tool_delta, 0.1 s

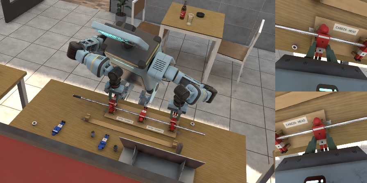R -18 1173 1278, 0 100 0, -95 0 30, 33. L 366 1178 1167, 0 100 0, -96 0 29, 33. Base. Camera 1274, 8 65 76, 99 -12 0

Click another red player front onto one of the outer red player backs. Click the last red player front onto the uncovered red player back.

R501501500500500500467 L501501500500500500467 B497504500
